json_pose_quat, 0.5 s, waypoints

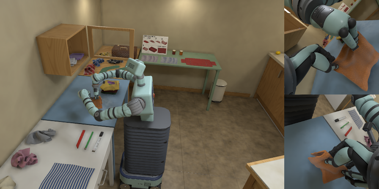R 474 -143 138, 2 -26 -97, -10 96 -26, 3, tips 12 25 105, 18 40 105, 3 41 106. L 553 -137 137, 4 -30 -95, -9 95 -31, 2, tips 13 -25 105, 18 -40 105, 3 -40 106. Base. Camera -15 1445 1227, 3 -84 -54, -100 -7 5
{"right": {"position": [0.474, -0.143, 0.138], "rotation": [0.005, -0.049, 0.990, -0.130], "gripper": 0.003, "thumb": [0.012, 0.025, 0.105], "index": [0.018, 0.040, 0.105], "middle": [0.003, 0.041, 0.106]}, "left": {"position": [0.553, -0.137, 0.137], "rotation": [0.011, -0.049, 0.987, -0.154], "gripper": 0.002, "thumb": [0.013, -0.025, 0.105], "index": [0.018, -0.040, 0.105], "middle": [0.003, -0.040, 0.106]}, "base": [0.000, 0.000, 0.000]}

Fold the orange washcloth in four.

{"right": {"position": [0.471, -0.114, 0.122], "rotation": [0.005, -0.049, 0.987, -0.151], "gripper": 0.000, "thumb": [0.018, 0.066, 0.083], "index": [0.014, 0.015, 0.089], "middle": [0.005, 0.027, 0.097]}, "left": {"position": [0.551, -0.107, 0.122], "rotation": [0.011, -0.050, 0.982, -0.182], "gripper": 0.000, "thumb": [0.018, -0.065, 0.083], "index": [0.014, -0.015, 0.089], "middle": [0.005, -0.026, 0.097]}}
